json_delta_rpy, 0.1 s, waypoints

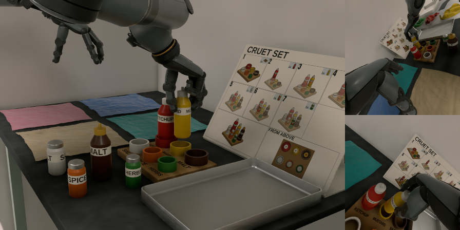R 628 -142 142, 0 1 -100, 100 -1 0, 34, tips 16 19 123, 26 71 125, 6 67 124, -14 43 56. L 473 171 225, 2 0 -100, -82 58 -1, 96, tips 17 13 122, 29 -106 123, 6 -107 125, -18 -107 121. Base. Camera 107 -919 390, 51 81 -28, 85 -53 1

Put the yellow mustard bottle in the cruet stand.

{"right": {"position": {"x": -3.9, "y": -0.6, "z": -5.4}, "rotation": {"roll": -0.3, "pitch": 0.3, "yaw": 0.6}, "grip": 0.20, "thumb": {"thumb_x": 1.5, "thumb_y": 13.3, "thumb_z": -2.1}, "index": {"index_x": -1.0, "index_y": -7.7, "index_z": -1.7}, "middle": {"middle_x": 0.0, "middle_y": -4.3, "middle_z": -1.3}, "ring": {"ring_x": 0.2, "ring_y": -0.7, "ring_z": 0.6}}, "left": {"position": {"x": 0.2, "y": -0.3, "z": 0.5}}, "base": {"forward": 0.6, "left": 0.0, "turn_left": 0.0}}
